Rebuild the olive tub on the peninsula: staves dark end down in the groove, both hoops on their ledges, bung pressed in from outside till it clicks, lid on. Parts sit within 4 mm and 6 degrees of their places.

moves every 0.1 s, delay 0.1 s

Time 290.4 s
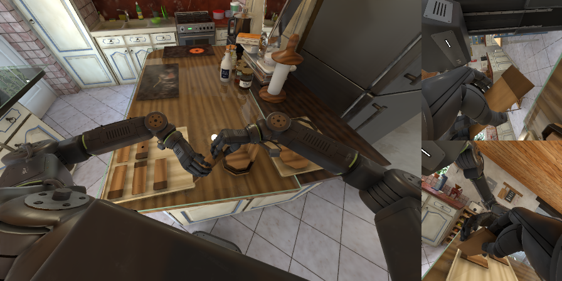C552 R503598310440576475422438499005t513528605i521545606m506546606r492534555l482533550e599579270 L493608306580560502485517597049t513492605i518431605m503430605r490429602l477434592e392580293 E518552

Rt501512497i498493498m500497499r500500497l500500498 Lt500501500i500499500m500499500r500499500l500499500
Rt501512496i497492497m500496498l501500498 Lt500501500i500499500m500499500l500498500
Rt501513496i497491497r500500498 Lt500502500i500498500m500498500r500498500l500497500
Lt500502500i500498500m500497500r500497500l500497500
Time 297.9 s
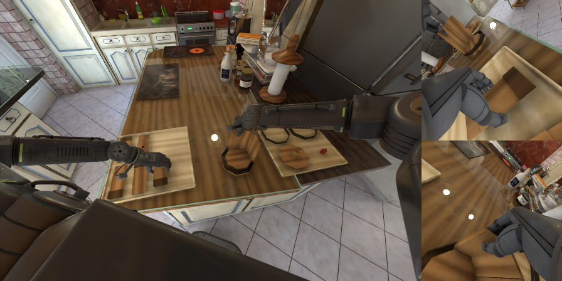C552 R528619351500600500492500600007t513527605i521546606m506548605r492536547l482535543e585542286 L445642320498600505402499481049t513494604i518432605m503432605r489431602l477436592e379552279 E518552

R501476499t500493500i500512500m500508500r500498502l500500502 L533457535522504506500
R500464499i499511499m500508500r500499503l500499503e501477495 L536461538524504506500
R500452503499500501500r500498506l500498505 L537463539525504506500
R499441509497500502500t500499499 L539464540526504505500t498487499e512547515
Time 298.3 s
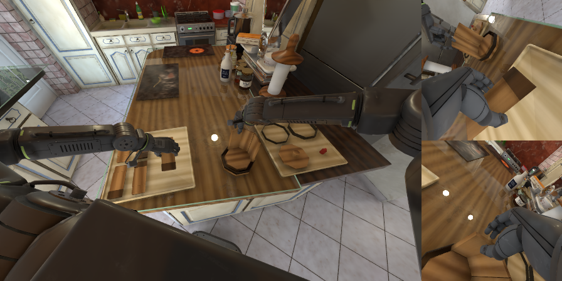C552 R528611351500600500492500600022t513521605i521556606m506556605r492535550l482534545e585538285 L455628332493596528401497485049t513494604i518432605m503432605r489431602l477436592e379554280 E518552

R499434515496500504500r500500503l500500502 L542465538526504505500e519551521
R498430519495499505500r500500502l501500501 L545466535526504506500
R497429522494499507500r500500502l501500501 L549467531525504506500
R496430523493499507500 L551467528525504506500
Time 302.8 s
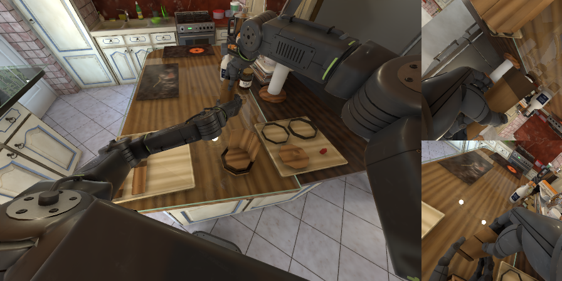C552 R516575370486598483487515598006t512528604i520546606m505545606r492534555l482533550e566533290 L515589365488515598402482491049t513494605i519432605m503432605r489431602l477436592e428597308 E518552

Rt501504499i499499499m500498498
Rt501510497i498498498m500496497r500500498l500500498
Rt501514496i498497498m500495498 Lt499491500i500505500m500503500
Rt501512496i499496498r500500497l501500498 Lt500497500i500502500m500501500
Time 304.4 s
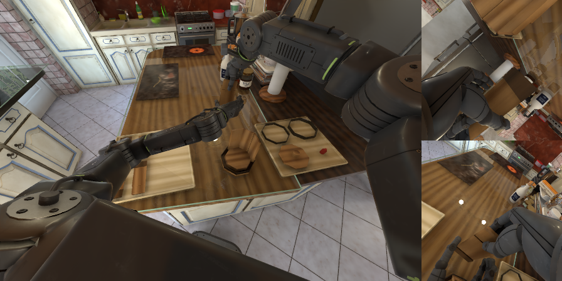C552 R516575370486598483487515598003t513529604i519546605m506545605r492534548l482534543e566533290 L515589363488515598402482491068t513501605i518421605m503421605r489420602l476420590e428598308 E518552

L464511469485505499500
Rt500511496r500501499 L447518476479506499500
R500499495500499500500 L439521481477505499500
R505498480501494500500 L436521484476504499500
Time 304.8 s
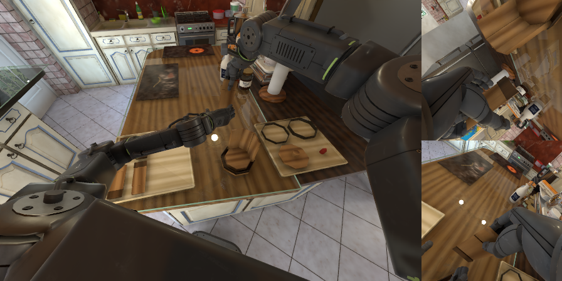C552 R516575370486598483487515598003t513529604i519546605m506545605r491535547l482535543e566533290 L503593353494530595402482499068t513501605i518421605m503421605r489420602l476420590e416596304 E518552

R512497462502488500500 L436522486476503500500
R520498444504483500500e561492476 L437521486476502500500
R525501434505479500500e566495469 L438521486476501500500
R528510431505477500500e564503466 L437521486476499500500
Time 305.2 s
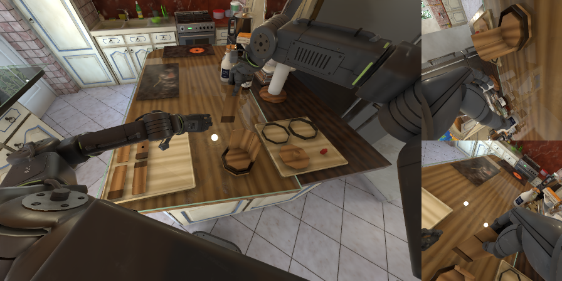C552 R520575358488598485474512596003t513529604i519546605m506545605r491535547l482535543e578531286 L483602349497555584402483508068t513501605i518421605m503421605r489420602l477420590e394581294 E518552

R528520434504477500500e559513465 L436522486477498500500
R529533442504477500500e553523466 L435523486477496499500
R529544451504477500500e546529468 L436523485477495499500
R530552459505477499500e538533471 L438524482477494499500
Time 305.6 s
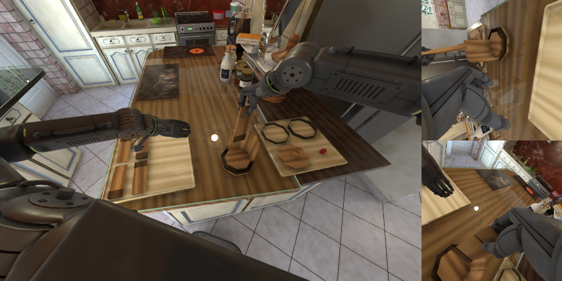C552 R529582339492599489450506587003t513529604i519546605m506545605r491535547l482535543e598534275 L462611344496574567402486511068t513501605i518421605m503421605r489420602l477420590e381558283 E518552

R529555466505477498500e531535474 L441524479478493498500
R527554472506477498500e525532476 L444525476479491498500
R524550477506477498500 L447526473479490497500
R520544485506479498500 L451527471479490497500
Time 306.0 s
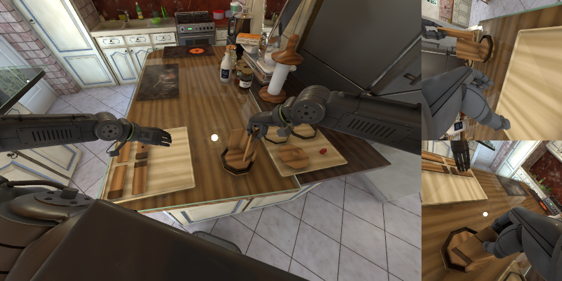C552 R538600328496600494429502571003t513529604i519546605m506545605r491535547l482535543e610544266 L443620336494589546401490506068t513501605i518421605m503421605r489420602l476420590e378541275 E518552

R516536491505481497500 L456528469479489496500
R510524496504487498500 L461529467480488496500
L465530467480487495500
L470531468480487494500
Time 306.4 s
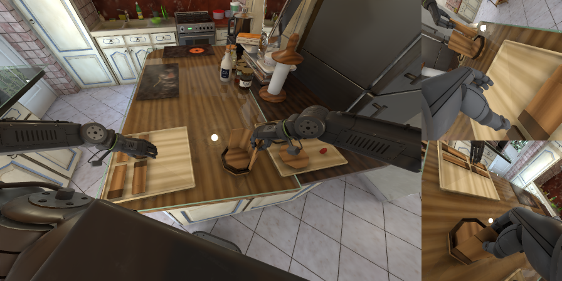C552 R543611326500600499417500556003t513529604i519546605m506545605r491535547l482535543e613552262 L429629326494597523400495495068t513501605i518421605m503421605r489420602l476420590e377537270 E518552

R501500499t500510497i500496499r500501500 L475531471481487493500
L483525478486490495500
L491517487491493497500
L497508493
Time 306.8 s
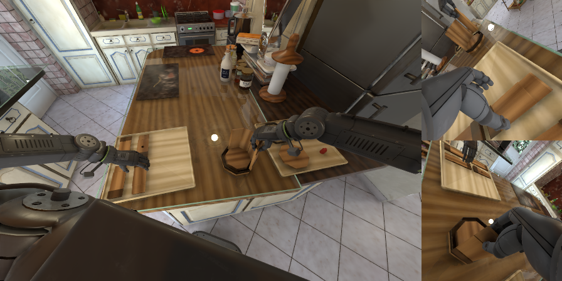C552 R543612326500600500416500555003t513529604i520545605m506545605r492536547l482535543e614553261 L421639317500600503402500482068t513501605i518421605m503421605r489420602l476420590e376540269 E518552

hold
L500500498
hold
L500499499500500500500
hold
R500501501500499500500 L501505499
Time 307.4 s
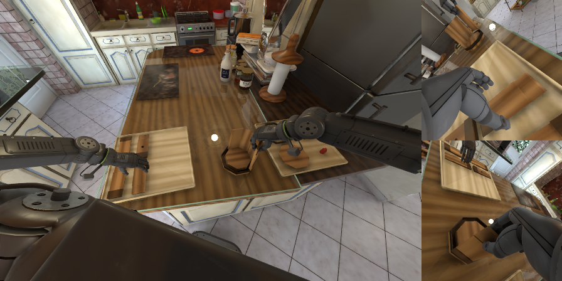C552 R543612326500600500416500555003t513529604i520545605m506545605r492536547l482535543e613553261 L420640316500600500402500480068t513501605i518421605m503421605r489420602l476420590e376541269 E518552

R498503504500498500500 L500515499
R497504506500497500500 L500522499499499500500
R497504506501497500500 L500523499
R498505504 L500518498500500500500t500496499i500506500m500505500r500504500l500505502
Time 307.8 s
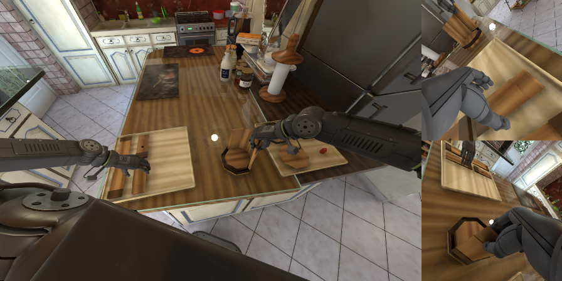C552 R542613327500600500415500553003t513529604i520545605m506545605r492536547l482535543e612554263 L420645316500600500402500480068t513501605i518421605m503421605r489420602l477420590e376544271 E518552

R500507501
R502511498 Lt500496500i500506500m500505500r500504500l500505501
R505514496 Lt500494500i500506500m500505500r500504500l500505500
R505513496500500500500 Lt500494500i500506500r500504500l500504500
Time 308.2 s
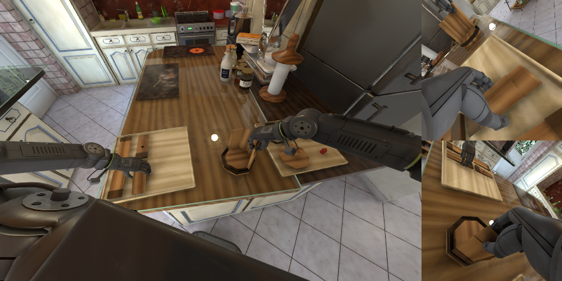C552 R542616328500600500414500552003t513529604i520545605m506545605r492536547l482535543e612555264 L420649316500600500402500480058t513497604i518427605m503425605r489425602l477426592e376547272 E518552

R504508497 Li500505500m500505500r500504500l500505500
Lt500499500i500501500m500505500r500505500l500505500
R501501498 Lr500505500l500505500
L500500499t500496500i499502500m500499500r500506500l500501500
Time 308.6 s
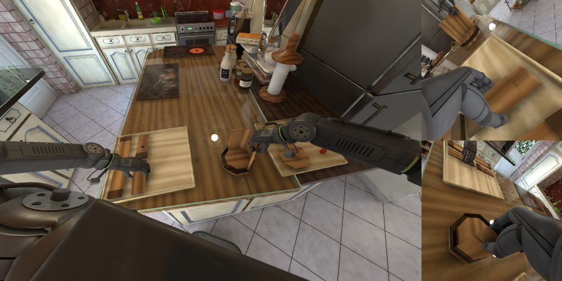C552 R543618328500600500414500552003t513529604i520545605m506545605r492536547l482535543e612557263 L420649316500600500402500480052t513495604i518430605m503430605r489430603l477433592e376547272 E518552

Lt500489500i499504500m500499500r500500499
Lt500485499i500506500m500501500r500500499
Lt500485499i500507500m500502500
Li500508500m500504500r501502500l500501500
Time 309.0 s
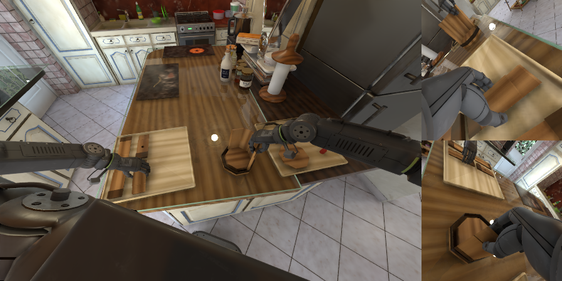C552 R543619328500600500414500552003t513529604i520545605m506545605r492536547l482535543e612557263 L420649316500600500402500480050t513492604i518430605m503429605r489429602l477433592e376547273 E518552

Lt499487499
hold
Li500508499
Rt500508497i499497499m499496498 L500499499
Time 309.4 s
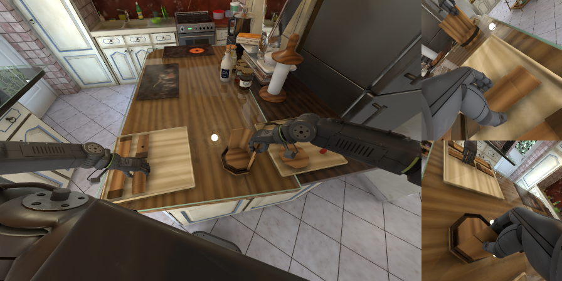C552 R543619328500600500414500552003t513529604i520545605m506545605r492536547l482535543e612557263 L420649316501600500402501480049t513492604i518431605m503430605r490429602l477434592e376547273 E518552

Rt500503499i500499499m500499499 L500494499
Rt500499500i500501500m500501500 L502486500499499500500
Rt500499500i500502500m500501500 L512470504493497497500
R501498498t500498500i500502500m500502500 L525457509487495493500
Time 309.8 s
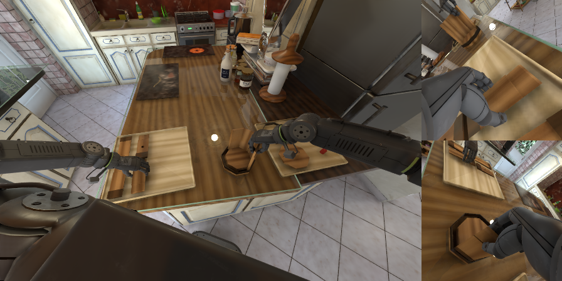C552 R543619328500600500414500552006t513528604i521546605m506546605r492536547l482535543e612557263 L421646316501600499402500480049t513492604i518431605m503430605r490429602l477434592e376546272 E518552

R501492498t500498500i500503500m500503500 L540454516482494491500
R501483499t500495500i500507500m500507500r500499501l500500501 L550459521480493490500
R499471499t500493500i500510500m500510500r500500503l501498502e501484500 L558467524479493490500
R496461499502501501500t500495500r500499504l500499503e502481499 L562474526479493490500
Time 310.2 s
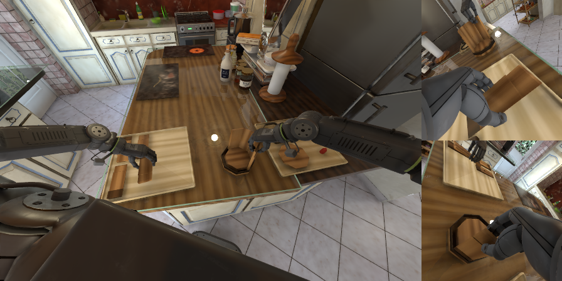C552 R543615328500600500414500552015t512524604i520552605m506551605r492536548l482535543e612556263 L434632321511597480404505472049t512492604i518431605m503430605r490429602l477434592e377546274 E518552

R483458496506505505500t500498500m500505500r500497504e504480495 L564479526479492489500
R469460493511510509500r500498503l500499505 L565483526479492489500
R458463491514513512500r500499503 L566485526479492489500
R452467490515513514500 L566487526479492490500
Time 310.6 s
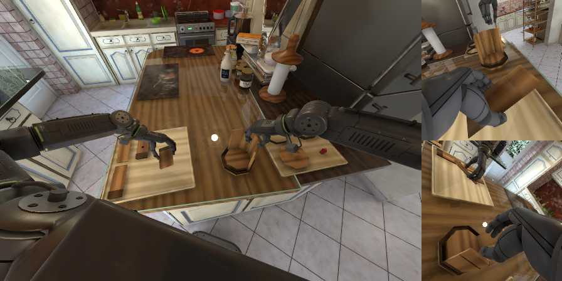C552 R537603327495600508419491557024t512521604i520558605m506557605r492533552l482533548e613550262 L455626329525588458408508463049t512492604i518431605m503430605r490429602l477434592e381560284 E518552

R447473490516513514500r500500502 L565488525480492490500t501487499r500502500
R444481492516513515500 L562490524480492490500e538534535
R444491496517514515500 L559491522480492490500e539529532
R445500500517514516500 L554492520480492490500e538525528
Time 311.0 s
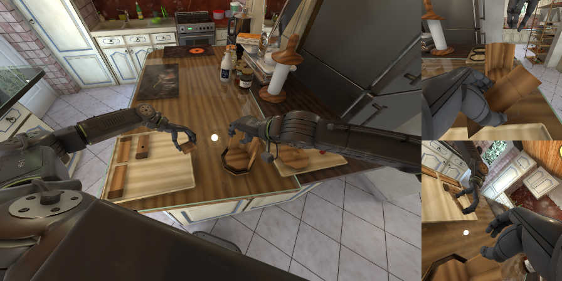C552 R519595325484595527431469565024t512521604i520558605m506558605r492533555l482532550e611553265 L476622337538572442412508453049t513492604i518431605m503430605r490429602l477434592e392575296 E518552

R450508503517515516500 L544493516485493492500
R456511505516514515500 L532495511490495495500
R471509503512510511500 L518497505
R485505500507506506500
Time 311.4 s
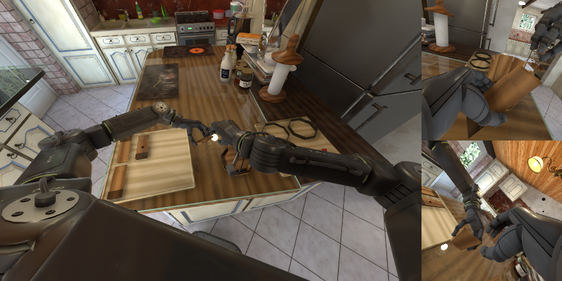C552 R502597327474585546448447567024t512521604i520558605m506558605r492533555l482532550e600573271 L490619342547557433416506446049t513492604i518431605m503430605r490429602l477434592e403582303 E518552

hold
hold
hold
L501499499
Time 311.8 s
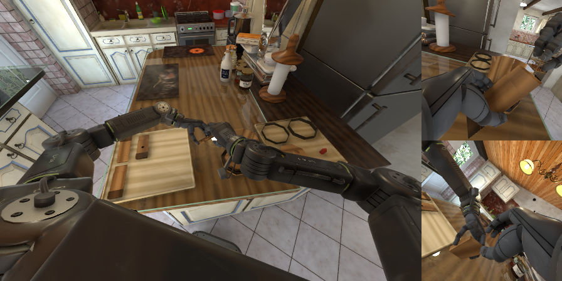C552 R500597328473582551452443567024t512521604i520558605m506558605r492533555l482532550e597581272 L492619343548557433416506445049t513492604i518431605m503430605r490429602l477434592e404582304 E518552

hold
R500501500
R497509505
R494518510500500501500
R492525514
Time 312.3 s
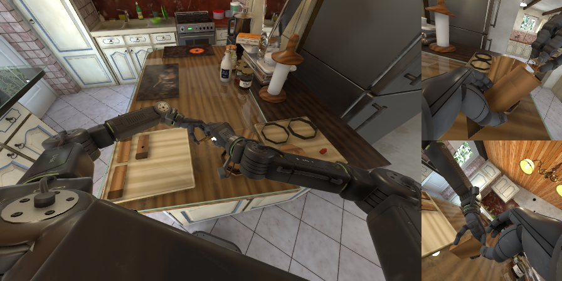C552 R499599329473582551452443567024t512521604i520558605m506558605r492533555l482532550e596581272 L492619343548557433417506445049t513492604i518431605m503430605r490429602l477434592e404582304 E518552

R492527515
R493523513
R495517509
Lt502487499m500504499r499502500
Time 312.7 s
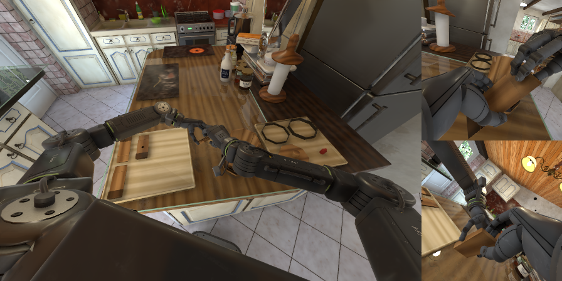C552 R497607334473582551452443567024t512521604i520558605m506558605r492533555l482532550e592587272 L492619343548557433417506445049t513492604i518431605m503430605r490429602l477434592e404582304 E518552

hold
hold
R500500499t500502500i499498500m500497500
Rt500504500i499495500m500495500
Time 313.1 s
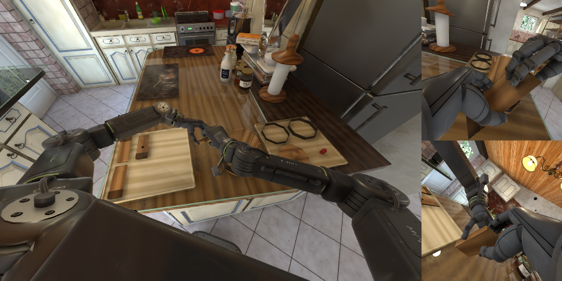C552 R496609335473582551453443567024t512521604i520558605m506558605r492533555l482532550e591588272 L492619343548557433417506445049t514492604i518431605m503431605r489430602l477434592e404582304 E518552

hold
Rt500504500i500495500m500495500
Ri500495500m500495500
Rt500503500i500495500m500495500
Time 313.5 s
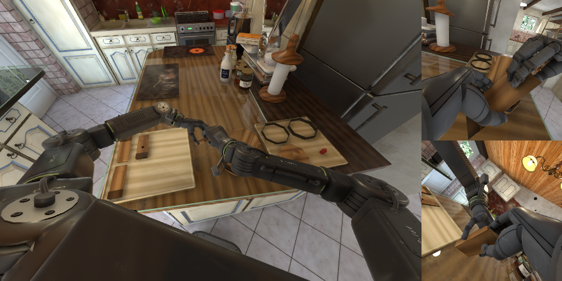C552 R496609335473582551453443567014t513525604i520552605m506552605r492533555l482532550e591588272 L492619343548557433417506445049t514492604i518431605m503431605r489430602l477434592e404582304 E518552

Rt500503500i500495500m500495500 Lt500487499
Rt500503500i500495500m500495500
Rt500503500i500495500m500495500
Rt500501500i500498500m500499500
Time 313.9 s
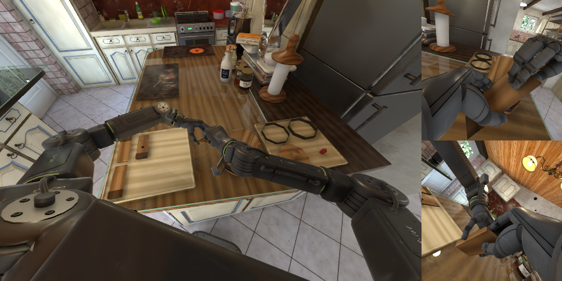C552 R496609335473582551453443567006t513527604i520546606m506546606r492533555l482532550e591588272 L492619343548557433417506445049t513492604i518431605m503431605r489430602l477434592e404582304 E518552

Rt501506499i500498499m499498499
Rt501511496i499497498m499496497r500501498l501501498
Rt501513496i499496498m499495497r500500497 Lt500490500i500506500m500503500r501501500
Ri499496498 Lt500497500i500502500m500501500r500501500
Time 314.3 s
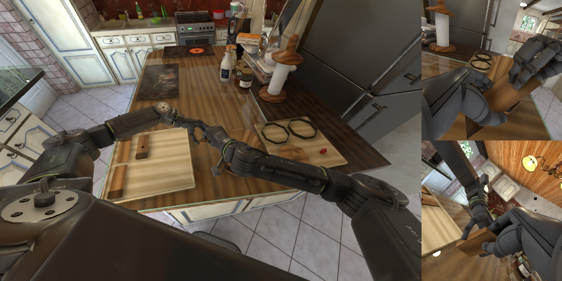C552 R496609335473582551453443567004t513529604i520545605m505546605r492534554l482533549e591588272 L492619343548557433417506445049t513492604i518431605m503431605r489430602l477434592e404582304 E518552

Ri499494498m500493497r500500498l500500498 Lt500501500i500499500m500499500r500499500l500499500
Rr500500498 Lt500501500i500499500m500499500l500498500
Rr500500498l500500498 Lt500501500i500498500m500498500r500497500l500497500
Lt500502500i500498500m500497500r500497500l500497500
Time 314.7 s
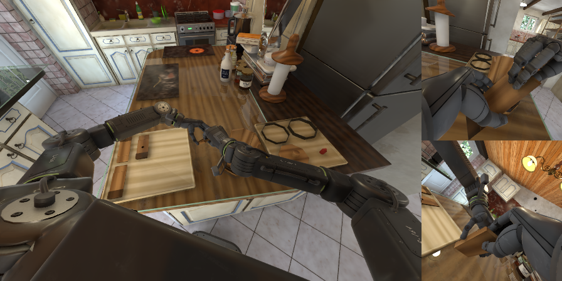C552 R496609335473582551453443567003t513529604i520545605m506545605r492534551l482533546e591588272 L492619343548557433417506445053t512494604i518429605m503429605r489429602l477433592e404582304 E518552

Rt501512496r500500498l500501498 Lt500505500i500494500m500494500r500494500l500493500
Lt500507500i500492500m500492500r500493500l500489498
Lt500505500m500494500
Rr500501499l500501499 Lr501497500l500495498
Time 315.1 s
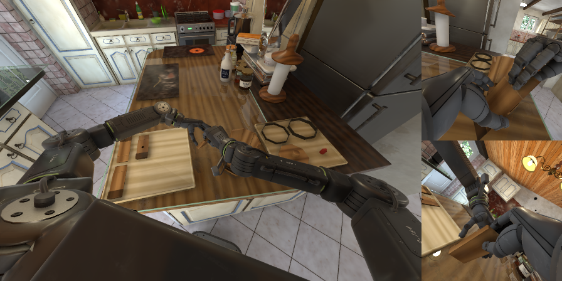C552 R496609335473582551453443567003t513529604i520545605m506545605r492533549l482534544e591588272 L492619343548557433417506445066t512500604i518422605m503422605r489421602l476423591e404582304 E518552

L500498500
L493491509
R502499499499499500500 L484484518501500500500
R510498503495495496500r500501499l500500499 L466488519507502503500
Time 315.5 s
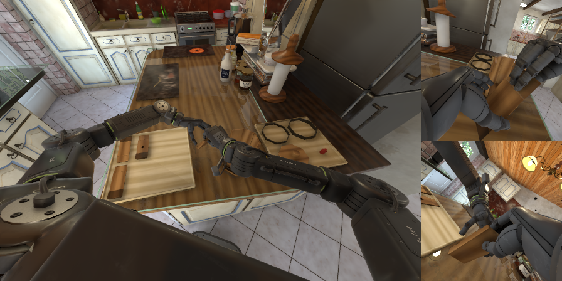C552 R496609335473582551452443567003t513529604i520545605m506545605r492534548l482535544e591588272 L491618344548557433417506445068t512501604i518420605m503420605r489420602l476420590e404582305 E518552

R518497507489492491500 L449497514514505507500l501500500
R525496510486489488500e517433518 L437506508519506509500
R527495510484488486500e515424517 L432511504520507510500
R529496511483487486500 L430513502521508511500
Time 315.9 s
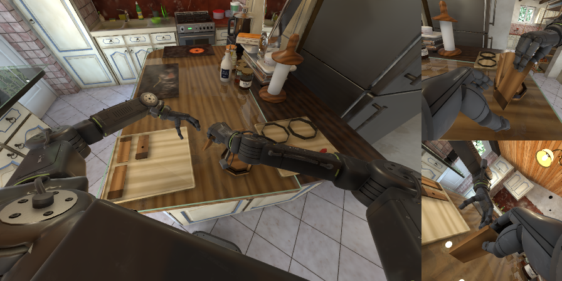C552 R501610337477589539441456568003t513529604i520545605m506545605r492535547l482535543e594577275 L474618350541569441414509450068t512501604i518420605m503420605r490420602l477420590e400578303 E518552

R529497511482487486500 L430515501521508511500
R528500512482487486500 L430515501521508511500l500499500e479482483
R526502513483488486500e478436513 L431516501521508511500e481482483
R522504513485489487500e478464512 L432517501521508511500
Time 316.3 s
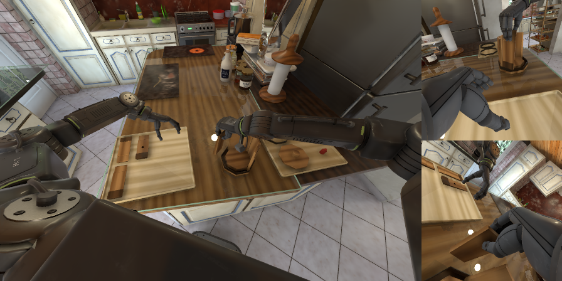C552 R511610340488598517425480564003t513529604i520545605m506545605r492535547l482535543e595552280 L450623351528586457409509460068t512501604i518420605m503420605r490420602l477419589e392572296 E518552

R516505510486489488500e481491511 L433519501521508512500
R509504505489491492500e487503508 L437521501521508512500
R504502501493494496500e492505505 L442524501521509511500
L448527500521509511500
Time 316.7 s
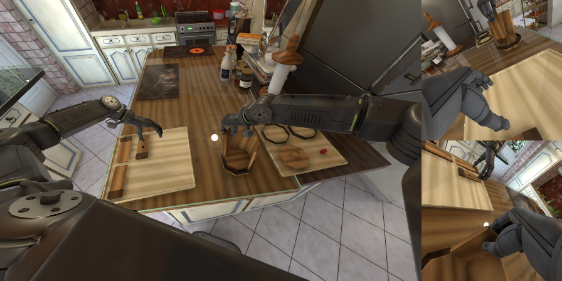C552 R516612343499600501417499556003t513529604i520545605m506545605r492535547l482535543e589544283 L428631353513596477405506470068t512501604i518420605m503420605r490420602l477419589e386567290 E518552

R501499498 L455528499520508510500
L469523498516506508500
L483515498510504506500
L493507499
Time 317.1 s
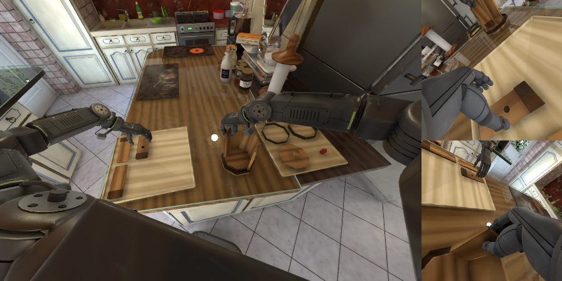C552 R516612343500600500417500555003t513529604i520545605m506545605r492535547l482535543e588544284 L414639354502600497402502479068t512501604i518420605m503420605r490420602l477419589e384565287 E518552

hold
hold
hold
L501499498
Rt503512496r499501500
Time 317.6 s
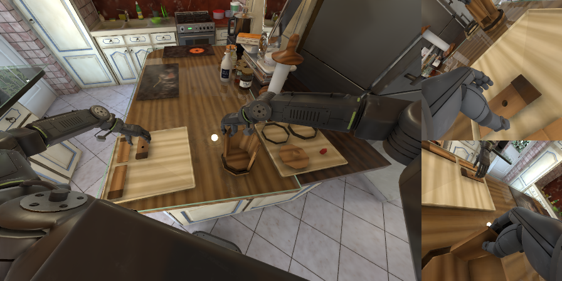C552 R516612343500600500417500555003t513529604i520545605m506545605r492535547l482535543e588544284 L412641354500600500402500480068t512501604i518420605m503420605r490420602l477419589e383565286 E518552

R499501500501501499500 L501505498
R498503503503502498500 L501515498501499500500
R496504505504502498500 L501522498
R496504505504502498500 L501523498
